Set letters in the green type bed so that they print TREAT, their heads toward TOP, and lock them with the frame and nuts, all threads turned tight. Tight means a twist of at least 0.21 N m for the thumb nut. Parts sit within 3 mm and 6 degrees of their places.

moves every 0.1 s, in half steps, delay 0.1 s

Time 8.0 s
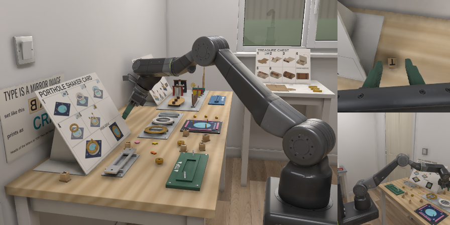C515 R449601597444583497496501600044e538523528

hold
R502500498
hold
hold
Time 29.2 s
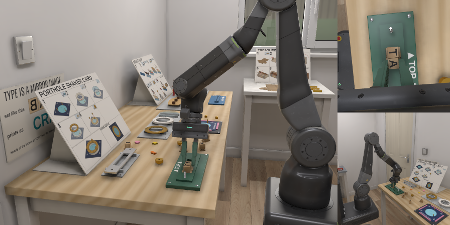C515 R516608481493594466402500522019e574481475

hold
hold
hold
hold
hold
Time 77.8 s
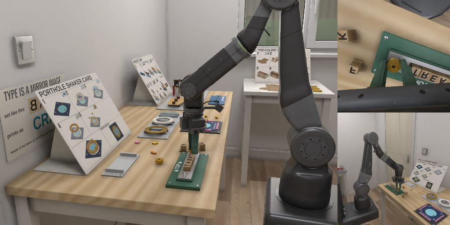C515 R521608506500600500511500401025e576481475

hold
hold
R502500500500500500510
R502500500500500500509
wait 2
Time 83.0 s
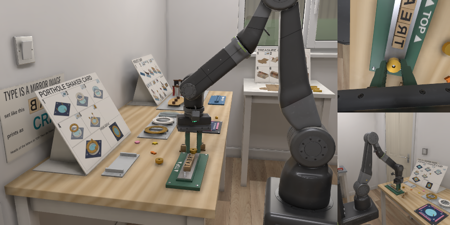C515 R521608506500600500400500503025e576481475

R500500498498614500500
R500500498500616500500
R500500500500616500500
R500500500500614500500
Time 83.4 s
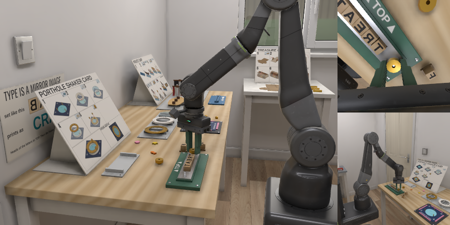C515 R522608506500600500438500578025e576481475

R500500500500614502500
R498500500500616502500
R498500500500616500500
R498500500500614500500
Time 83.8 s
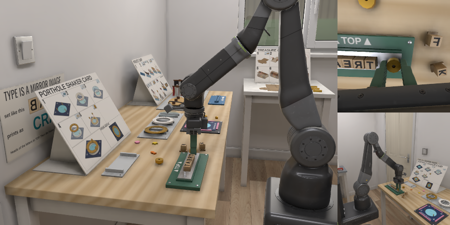C515 R522608506500600500520500598025e576481475

R498500500500614500500
R500500502500614502500
R500500502500614502500
R500500502500616500500
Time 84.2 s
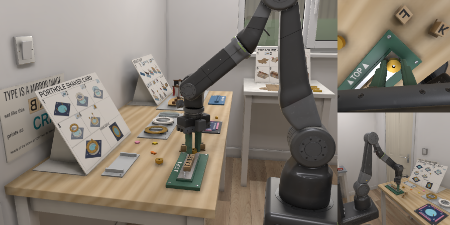C515 R522608506500600500587500549025e576481475

R500500502500616500500
R500500502500614500500
R500500502500614500500
R500500502500614500500
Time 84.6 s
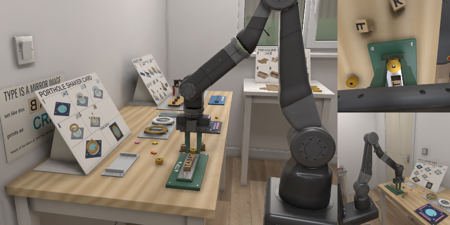C515 R521608506500600500594500465025e575481476

R502500502500614500500
R502500502500616500500
R502500502500616500500
R502500500500606500500
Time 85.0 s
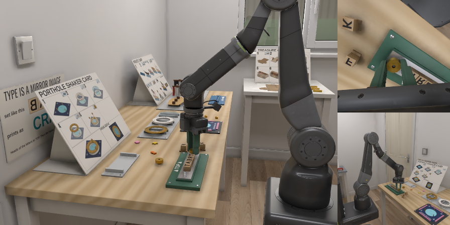C515 R521608506500600500533500406025e576481476

R502500500500566500500
R502500500500524500500
hold
hold
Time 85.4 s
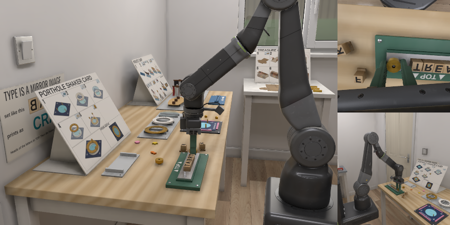C515 R521608506499600500493500400025e576481476

R502500500500500500510
R502500500500500500509
hold
hold
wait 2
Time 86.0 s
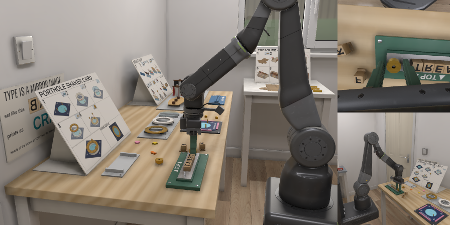C515 R521608506500600500493500400034e576481476

R500498500500492500500
R500498500500452500500
R500500500500412500500
R500500500500394500500
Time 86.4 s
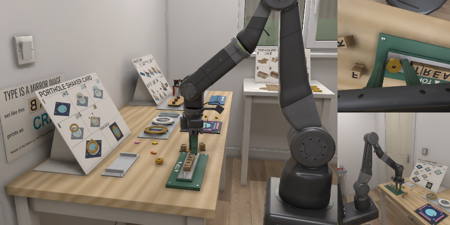C515 R521608506500600500518500402034e576481476

R500500500500390500500
R502498498500388500500
R502498498500388500500
R502500500500388500500
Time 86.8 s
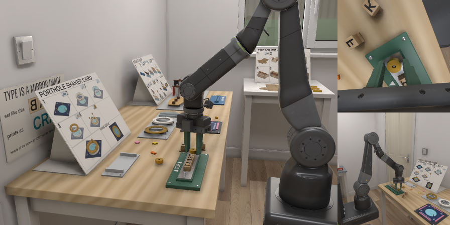C515 R521608506500600500585500447034e575481476

R500500500500390500500
R500500500500390500500
R500498500500388500500
R502500500500388500500
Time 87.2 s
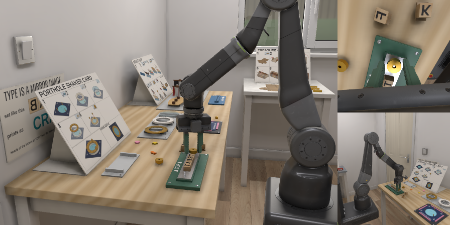C515 R521608506500600500596500528034e575481476

R502500500500390500500
R500500500500390500500
R500498500500390500500
R502498500500388500500
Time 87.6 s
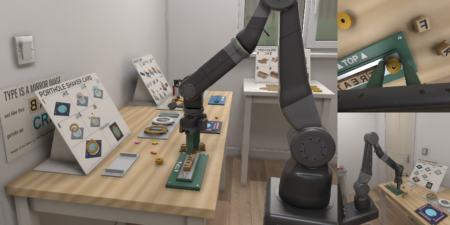C515 R521608506500600500543500590034e575481476

R502500500500388500500
R500500498500390500500
R500500498500390500500
R500498500500388500500
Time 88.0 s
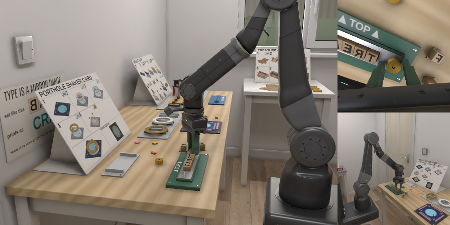C515 R521608506500600500461500592034e575481476

R502498500500388500500
R502500500500390500500
R502500500500390502500
R500500500500388502500
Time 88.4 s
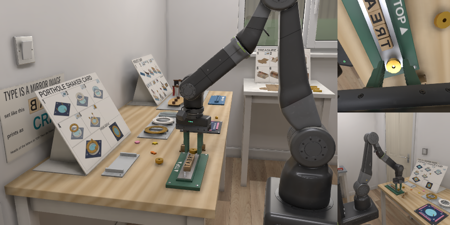C515 R521608506500600500405500533034e575481476

R500498500500388500500
R500498500500390500500
R502500500500390500500
R502500500500390500500
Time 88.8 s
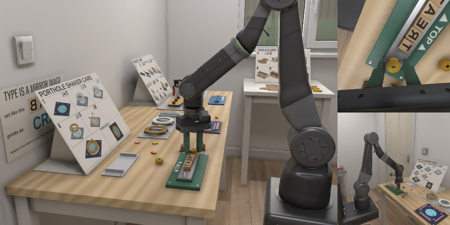C515 R521608506500600500413500451034e575481476

R500500498500396500500
R500498498500434502500
hold
hold
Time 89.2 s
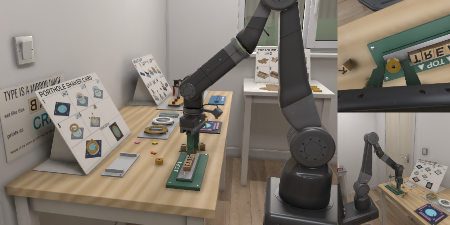C515 R521608506500600500456500410034e575481476

hold
R500500500500500500487
hold
hold
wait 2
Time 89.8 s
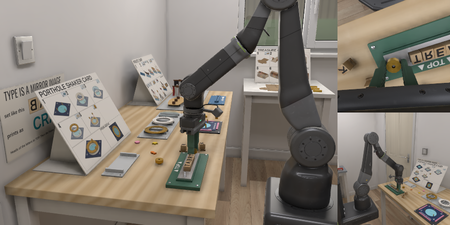C515 R521608506500600500456500410027e575481476

hold
R502500500500526500500
R502500500500570500500
R502500500500600500500
R502500500500610500500
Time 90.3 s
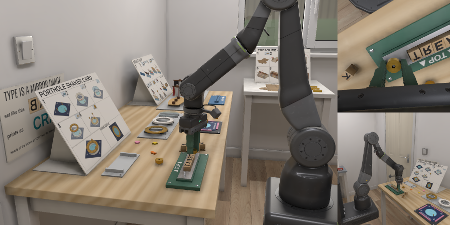C515 R521608506500600500435500424027e576481476

R502500500500612500500
R500500500500612500500
R500500500500610500500
R500500500500610500500
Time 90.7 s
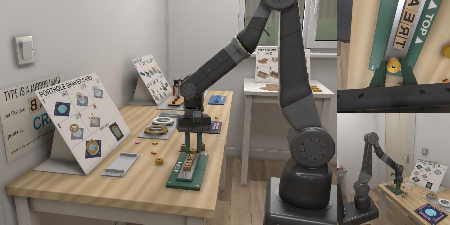C515 R521608506500600500400500497027e576481476

R500500500500612500500
R500500500500612500500
R500500500500612500500
R500500500500612500500
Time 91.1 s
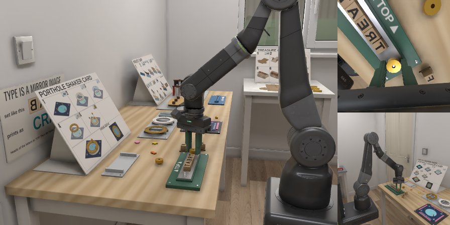C515 R522608506500600500431500572027e576481476

R500500500500610500500
R500500500500610500500
R498500500500612500500
R498500500500612500500
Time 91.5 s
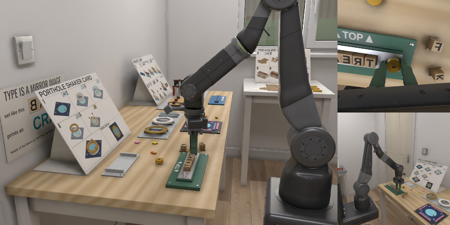C515 R522608506500600500508500600027e575481475

R498500500500612502500
R500500502500612502500
R500500502500610502500
R500500502500610500500
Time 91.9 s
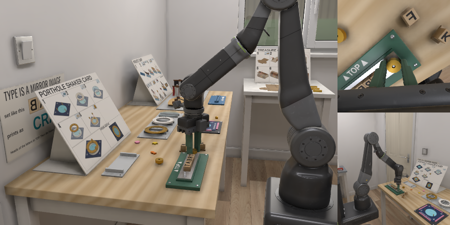C515 R522608506500600500580500560027e575481476

R500500502500612500500
R500500502500612500500
R500500502502612500500
R500500502502612500500
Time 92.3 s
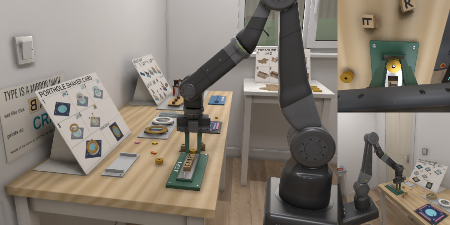C515 R521608506500600500598500481027e575481476

R500500502500612500500
R500500502500610502500
R502500502502610500500
R502500502502612500500
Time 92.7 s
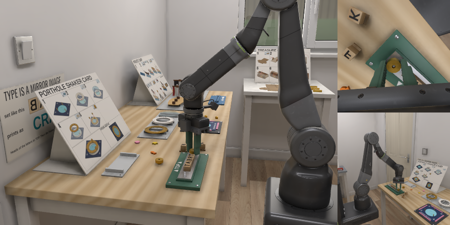C515 R521608506500600500551500414027e575481476

R502500500500586500500
R502500500500542500500
hold
hold
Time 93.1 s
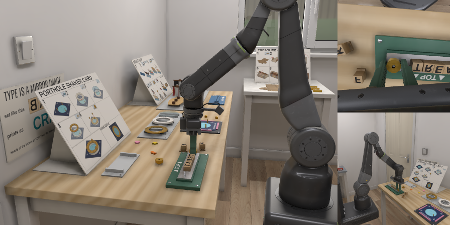C515 R521608506500600500493500400027e575481476

R502500500500500500510
R502500500500500500507
hold
hold
R500500500500492500500
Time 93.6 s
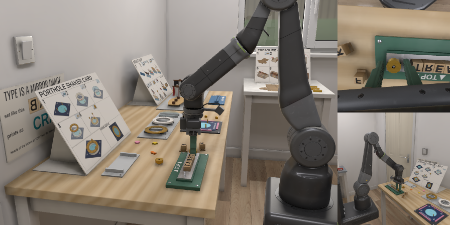C515 R521608506500600500492500400034e575481476

R500500500500452500500
R500498500500410500500
R500498500500390500500
R500500500500388500500
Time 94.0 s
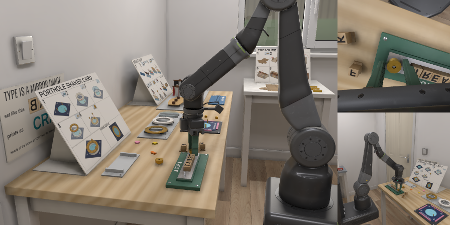C515 R521608506500600500527500404034e575481476

R502500500500388500500
R502500498500386500500
R500498498500386500500
R500498500500388500500
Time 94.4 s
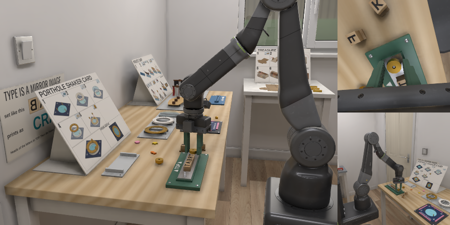C515 R521608506500600500591500458034e575481476

R502500500500388500500
R502500500500386500500
R500498500500386500500
R500498500500388500500
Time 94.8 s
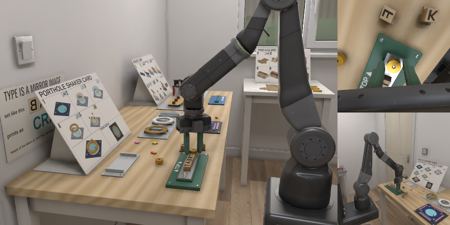C515 R521608506500600500591500541034e575481476

R502500500500388500500
R502500500500386500500
R500500500500386500500
R500498500500388500500
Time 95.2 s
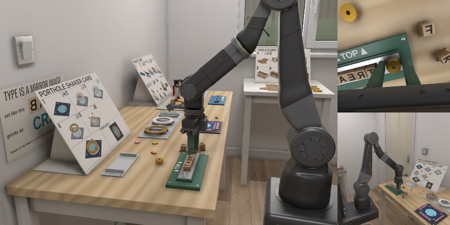C515 R521608506500600500529500596034e575481476

R502498500500388498500
R502500500500386500500
R500500498500386500500
R500500498500388500500
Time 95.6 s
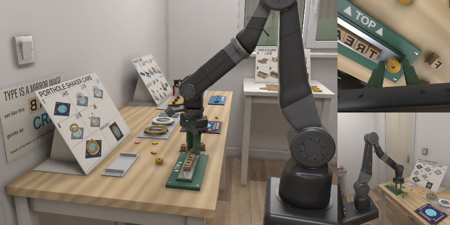C515 R521608506500600500447500585034e575481476

R500500500500388500500
R502500500500394500500
R502498500500434500500
R500498500500476502500
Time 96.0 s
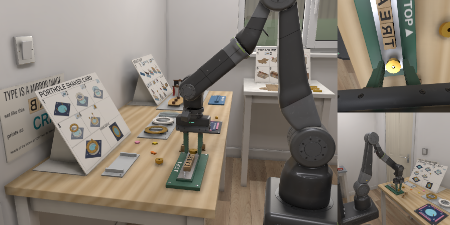C515 R521608506500600500402500517034e575481476

hold
hold
R502500500500502500466
hold
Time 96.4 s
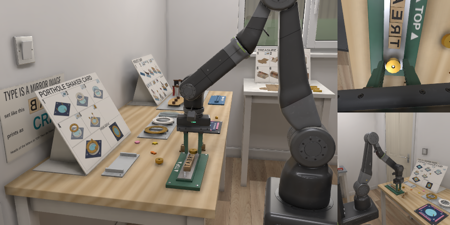C515 R521608506500600500400500507034e575481476

hold
hold
R500498498500508500500
R500498500500544500500
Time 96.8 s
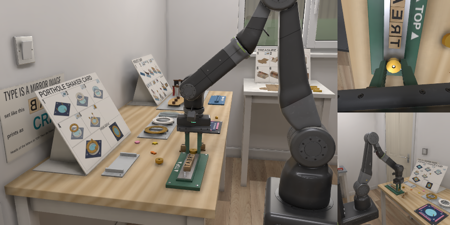C515 R521608506500600500400500508027e575481476

R500498500500586500500
R500498500500604500500
R500498500500608500500
R500498500500608500500
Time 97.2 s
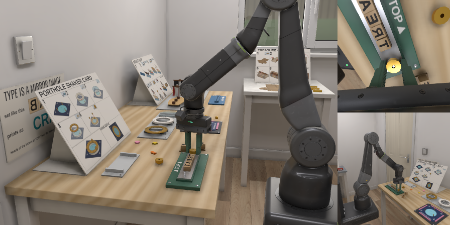C515 R522608506500600500418500557027e575481476

R500498500500608500500
R500498500500608500500
R500498500500608500500
R500498500500608500500
